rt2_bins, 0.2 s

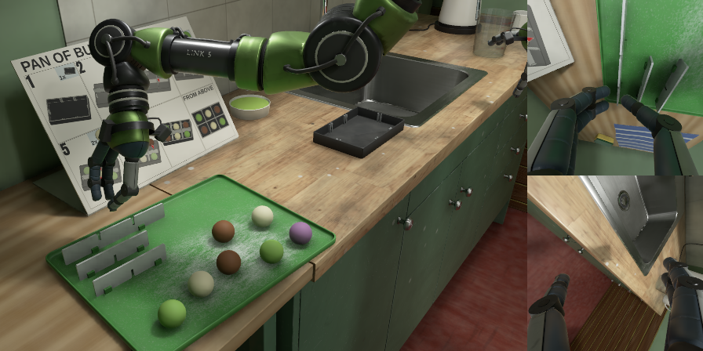R 508 -298 128, 63 -11 -77, 76 -13 64, 126, tips 0 -75 146, 12 74 147, -12 74 147. L 379 711 94, 3 37 -93, -95 -27 -14, 15, tips 0 17 145, 12 -15 147, -12 -15 147. Base. Camera -366 783 540, 78 -37 -50, -43 -90 -1

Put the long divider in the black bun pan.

0 128 128 128 128 128 128 0 128 128 128 128 128 128 128 128 128 129 127 119 128 128 128 223 128 128 128 128 128 128 128 128 128 128 128 128
